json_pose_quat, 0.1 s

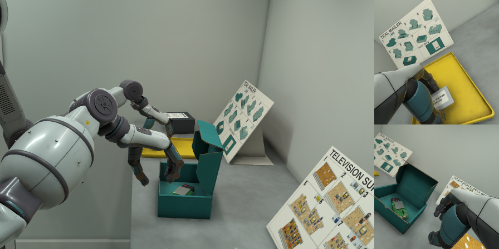R 539 -186 992, 23 9 -97, 97 -2 23, 43, tips 22 26 153, 30 89 155, 6 89 154. L 664 425 845, 1 0 -100, -100 -1 -1, 53, tips 21 -19 154, 30 -92 155, 6 -93 155. Base. Camera 343 -1080 1439, 27 91 -31, 96 -26 8
{"right": {"position": [0.539, -0.186, 0.992], "rotation": [0.050, 0.707, 0.697, 0.112], "gripper": 0.043, "thumb": [0.022, 0.026, 0.153], "index": [0.030, 0.089, 0.155], "middle": [0.006, 0.089, 0.154]}, "left": {"position": [0.664, 0.425, 0.845], "rotation": [0.004, -0.712, 0.702, 0.000], "gripper": 0.053, "thumb": [0.021, -0.019, 0.154], "index": [0.030, -0.092, 0.155], "middle": [0.006, -0.093, 0.155]}, "base": [0.000, 0.000, 0.000]}

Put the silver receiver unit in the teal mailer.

{"right": {"rotation": [0.049, 0.707, 0.697, 0.111], "thumb": [0.022, 0.027, 0.153]}, "left": {"position": [0.665, 0.425, 0.843], "rotation": [0.004, -0.712, 0.702, -0.001], "gripper": 0.036, "thumb": [0.022, -0.036, 0.151], "index": [0.030, -0.083, 0.153], "middle": [0.006, -0.088, 0.153]}}
